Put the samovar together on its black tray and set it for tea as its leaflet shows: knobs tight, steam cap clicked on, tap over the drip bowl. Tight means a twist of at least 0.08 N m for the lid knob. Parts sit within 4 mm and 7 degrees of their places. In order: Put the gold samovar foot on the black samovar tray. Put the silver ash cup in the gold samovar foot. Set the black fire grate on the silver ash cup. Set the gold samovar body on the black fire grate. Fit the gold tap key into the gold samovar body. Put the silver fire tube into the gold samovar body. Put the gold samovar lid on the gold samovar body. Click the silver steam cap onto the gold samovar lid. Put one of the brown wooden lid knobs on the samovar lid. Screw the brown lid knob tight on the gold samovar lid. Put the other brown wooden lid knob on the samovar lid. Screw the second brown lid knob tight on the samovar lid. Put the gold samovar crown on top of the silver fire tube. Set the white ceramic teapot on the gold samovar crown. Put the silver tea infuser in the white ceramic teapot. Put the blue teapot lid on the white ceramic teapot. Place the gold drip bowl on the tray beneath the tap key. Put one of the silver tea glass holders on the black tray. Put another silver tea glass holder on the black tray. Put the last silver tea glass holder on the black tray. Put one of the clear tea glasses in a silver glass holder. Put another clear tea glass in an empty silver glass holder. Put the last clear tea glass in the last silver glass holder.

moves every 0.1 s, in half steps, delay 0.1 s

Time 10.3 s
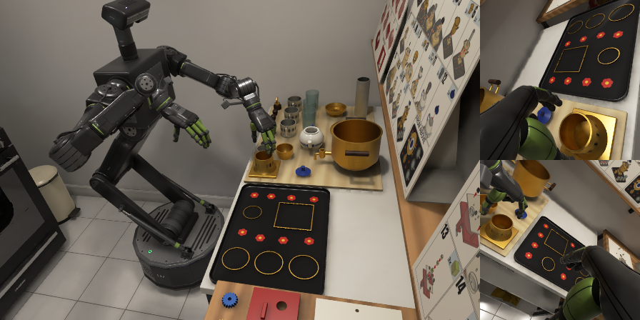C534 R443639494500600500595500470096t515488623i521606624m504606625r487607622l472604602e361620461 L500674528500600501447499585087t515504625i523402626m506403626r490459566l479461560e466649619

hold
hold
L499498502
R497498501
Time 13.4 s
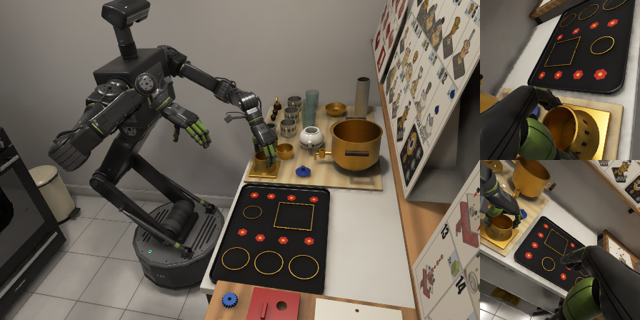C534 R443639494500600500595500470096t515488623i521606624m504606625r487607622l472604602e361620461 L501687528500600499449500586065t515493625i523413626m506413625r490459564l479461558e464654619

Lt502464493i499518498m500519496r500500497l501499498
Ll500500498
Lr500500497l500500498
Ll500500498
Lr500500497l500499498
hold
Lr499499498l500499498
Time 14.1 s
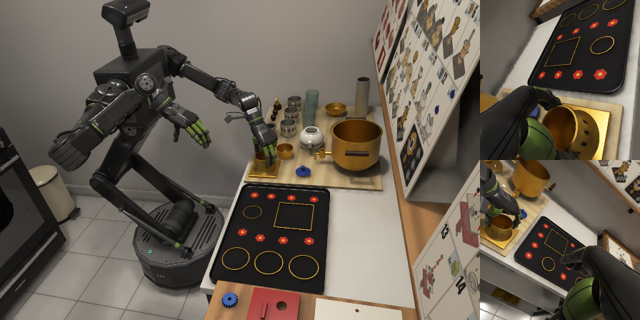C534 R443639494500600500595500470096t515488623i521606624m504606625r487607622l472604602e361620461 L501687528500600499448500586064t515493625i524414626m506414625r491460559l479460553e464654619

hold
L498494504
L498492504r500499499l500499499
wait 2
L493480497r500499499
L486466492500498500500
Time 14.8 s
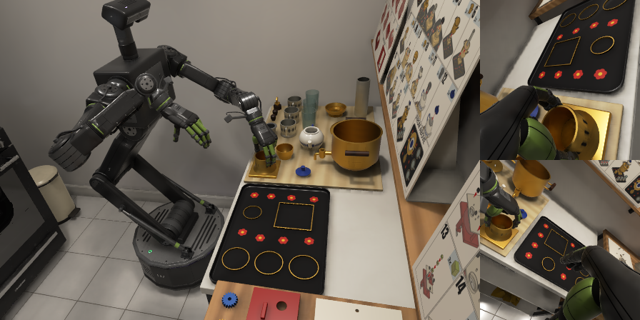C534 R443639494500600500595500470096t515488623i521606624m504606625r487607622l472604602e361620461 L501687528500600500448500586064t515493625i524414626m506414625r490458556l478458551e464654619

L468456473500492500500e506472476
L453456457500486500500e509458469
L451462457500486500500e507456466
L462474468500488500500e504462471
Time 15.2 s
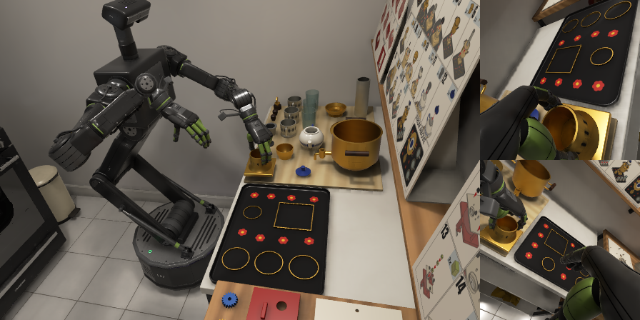C534 R443639494500600500595500470096t515488623i521606624m504606625r487607622l472604602e361620461 L493679521500600499443500582064t515493625i524414626m506414625r490457556l478458551e465647614

L481486485
hold
L500494504
hold
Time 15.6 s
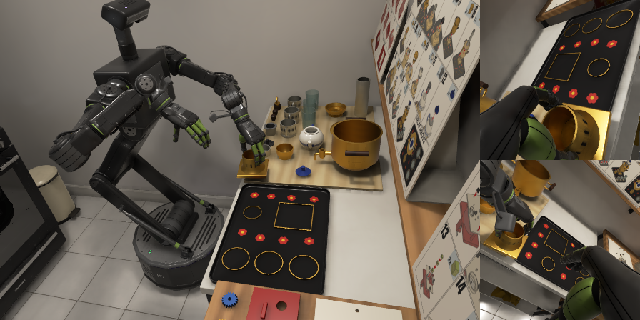C534 R443639494500600500595500470096t515488623i521606624m504606625r487607622l472604602e361620460 L490678517500600500439500580064t515493625i524414626m506414625r490457556l478458551e465644612

hold
B506497498
B516492495
B527487492
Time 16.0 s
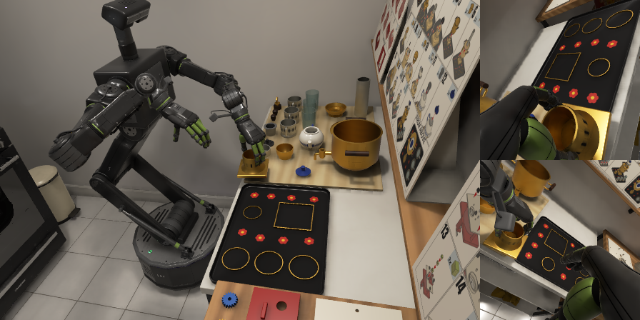C534 R443639493501600500595499470096t515488623i521606624m504606625r487607622l472604602e362620458 L490677516500600499440500580064t515493625i524414626m506414625r490457556l478458551e468645609

B537482489
B546477486
B552474484
B554473483
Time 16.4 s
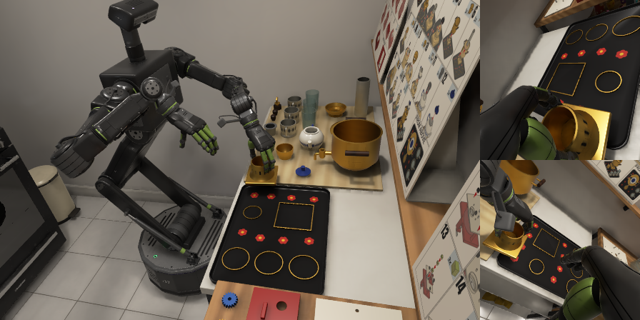C534 R453639477501600500594499466096t515488623i521606624m504606625r487607622l472604602e372620444 L501678499500600500443500582064t515493625i524414626m506414625r490457556l478458551e483644591

B554473484
L495490506 B553473484
B548476485
B541479487
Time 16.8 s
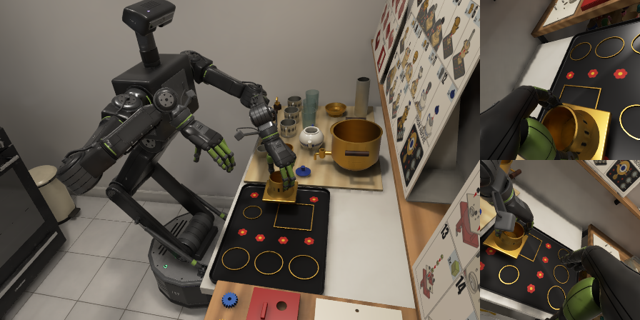C534 R466640455500600500592500462096t515488623i521606624m504606625r487607622l472604602e383620427 L515678474499600500447500585064t515493625i524414626m506414625r490457556l478458551e501644568

B532484490
B522489493
B511495497
hold
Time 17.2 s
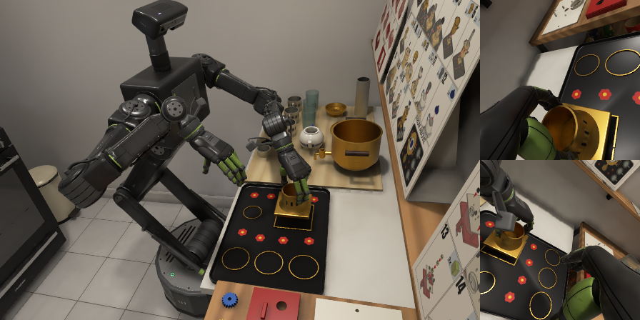C534 R472640443500600500591500459096t515488623i521606624m504606625r487607622l472604602e387620420 L522678461499600500449500586064t515493625i524414626m506414625r490457556l478458551e508645559

hold
hold
hold
L502498496500498500500
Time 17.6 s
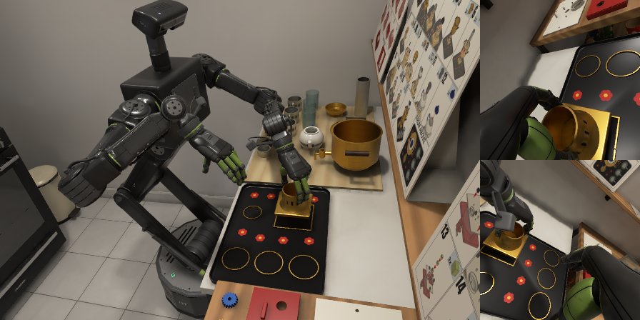C534 R472639443501600500591499459096t515488623i521606624m504606625r487607622l472604602e387620419 L521677461500600500449500586064t515493625i524414626m506414625r490457556l478458551e508645558

hold
L498492504
hold
hold
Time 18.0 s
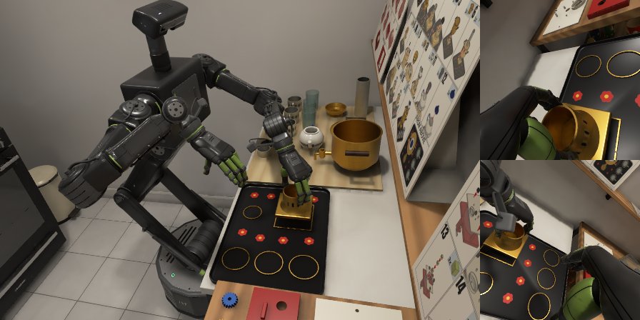C534 R472640443500600500591500459096t515488623i521606624m504606625r487607622l472604602e387620419 L522678460499600500448500586064t515493625i524414626m506414625r490457556l478458551e508645557

L496510505e502498501
L496526505t503464493i498518498m500519496e506496507
L498534505e508494508
L498528505e506492505
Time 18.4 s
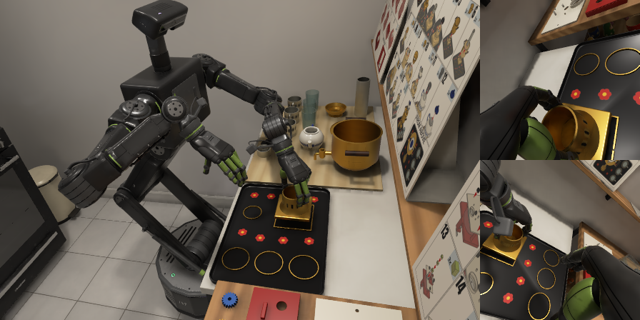C534 R472639443500600500591500459096t515488623i521606624m504606625r487607622l472604602e387620419 L521682461500600500448500586064t515493625i523414626m506414625r490457556l478458551e509644559

L496514505e504494502
L497500503e501496498
L499494502e499496497
hold
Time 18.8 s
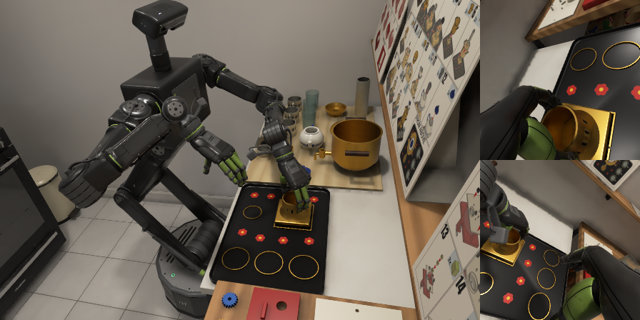C534 R472639443500600500591500459096t515488623i521606624m504606625r487607622l472604602e387620419 L521686461500600500448500586064t515493624i523414625m506414625r490457556l478458551e510643560

L498496504
L498504504501502498500
L501508503500502496500e502496501
L499512502e504492502
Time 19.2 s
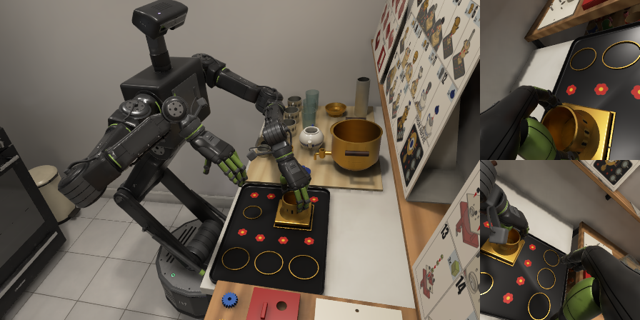C534 R472639443500600500591500459096t515488623i521606624m504606625r487607622l472604602e387620419 L521686461500600500449500586064t516493624i523414625m506414625r490457556l478458551e510644560

L499508502e503492499
L498502504e501494498
Le501496498
hold
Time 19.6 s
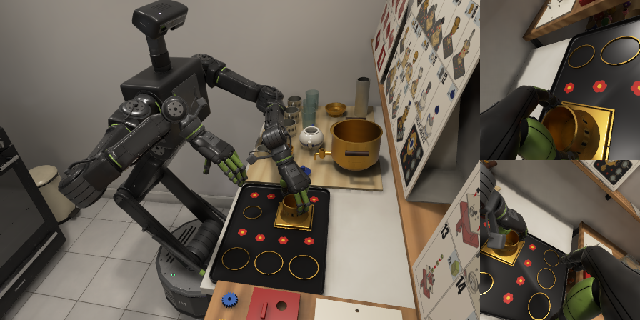C534 R472639443501600500591499459096t515488623i521606624m504606625r487607622l472604602e387620419 L521689461502600500449501586064t516493624i523414625m506414625r490457556l478458551e511642560

hold
L499500502t501473497i499514500m500514498
Lt500491500i499505500m500505500
Lt500501500i500499500m500499500
Lt500503500i500497500m500497500
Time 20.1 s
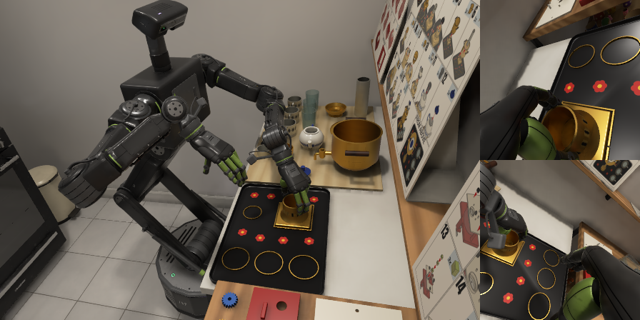C534 R472639443501600500591499459096t515488623i521606624m504606625r487607622l472604602e387620419 L521689461502600499449501586067t515495624i523413626m506413626r490457556l478458551e511642560

Lt500504500i500495500m500495500
Lt500508500i500491500m500491500r500500503l501502502
Lt500505500i500495500m500495500r500501504l500501503
Lt500502500i500499500r500502507l501502506
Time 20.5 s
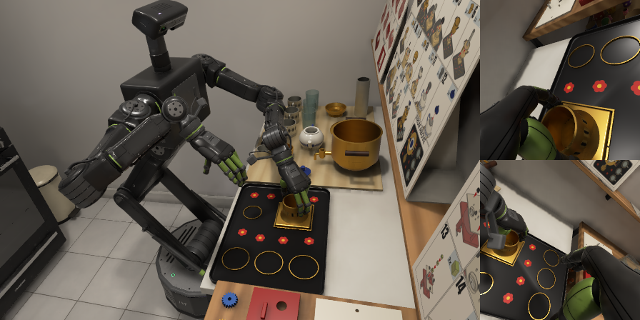C534 R472639443500600500591500459096t515488623i521606624m504606625r487607622l472604602e387620419 L521690461502600500449501586082t515502624i523405626m506405625r490458558l478459553e511643560

Lt500499500m500501500r500501504l500501504
Lt500498500r500500504
Lr500500502l500500502
Lr500500502
Lr500500502
L498494504l500500501
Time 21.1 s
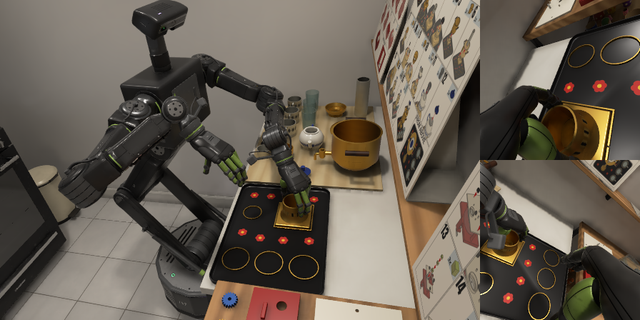C534 R472639443500600500591500459096t515488623i521606624m504606625r487607622l472604602e387620419 L521690461502600500449501586079t515500624i523406626m506406625r490459565l478461558e511643560

L498478504r500501501e507478499
L500458504l501500501e514458502
L497436516500506500500e521454512
L492426534500512500500t500498500i500502500m500503500
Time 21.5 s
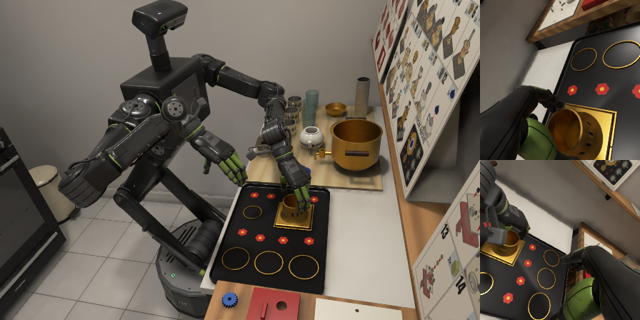C534 R472639443500600500591500459096t515488623i521606624m504606625r487607622l472604602e387620419 L521682462502600499451501587079t515500624i523406626m506406625r490460566l479461559e514636561

L487446564500518500500t500492501
L482472590501522503500t500498500
L478494604501524503500t500491500i500504500m500504499r500500499l500500499
L477502606502524501500t500502500i500501500m500500499r500499500l500501500
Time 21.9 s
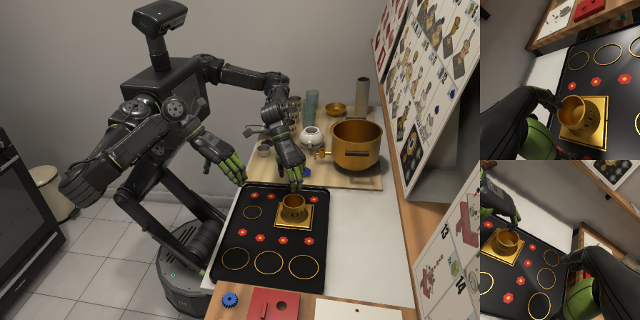C534 R472639443501600500591500459096t515488623i521606624m504606625r487607622l472604602e387620419 L518674479501600499464501593071t515495625i523409626m506409625r490460566l479461559e521635578

L476508603502524501500m500499500r500500501e515504599
L476510603501524503500r500500501l500500501e508502600
L477510606501524503500e502502604
L477508606501524503500t500501499
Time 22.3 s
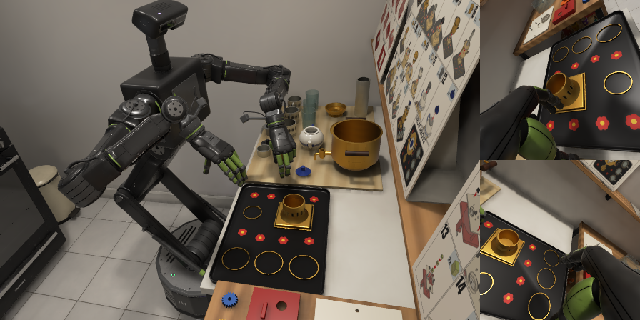C534 R472639443500600500591500459096t515488623i521606624m504606625r487607622l472604602e387620419 L513676501501600499481501598073t515497625i523409626m506408625r490460566l479461560e523635600

L477508606501524503500
L478508604502524501500
L476510603502524501500
L476510603501524503500
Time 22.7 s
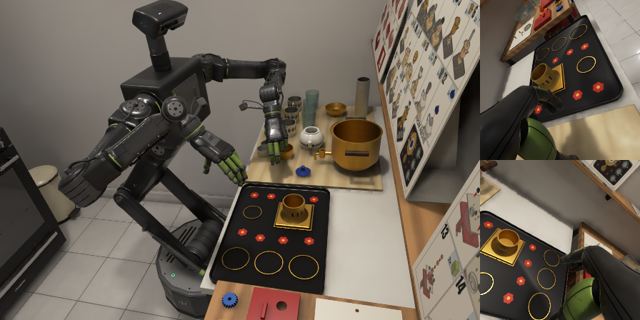C534 R472639443500600500591500459096t515488623i521606624m504606625r487607622l472604602e387620419 L508678523501600500498500600074t515498624i523409626m506408625r490460566l479461560e519635622

L478508604501524503500
L478508604501524503500
L478510604499524502500
L479512596500522500500
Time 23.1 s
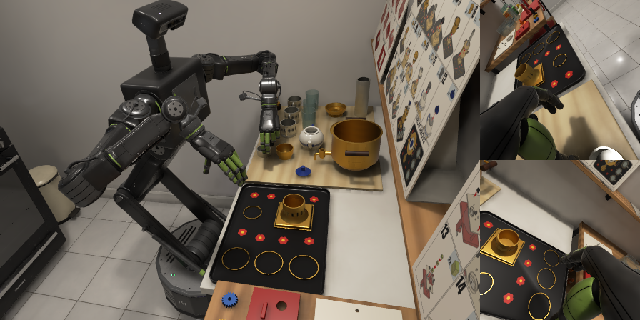C534 R472639443500600500591500459096t515488623i521606624m504606625r487607622l472604602e387620419 L504680545500600499516501599074t515498624i523409626m506408625r490460566l479461560e508631644

L482520575502516501500
L487526549502512501500
L495518522
L499506506
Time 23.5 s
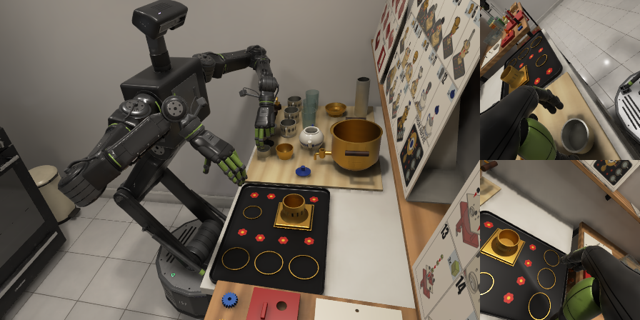C534 R472639443500600500591499459096t515488623i521606624m504606625r487607622l472604602e387620419 L501685556501600500525500597074t515498624i523409626m506408625r490460566l479461560e501629653

hold
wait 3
L500500500
L500502500
hold
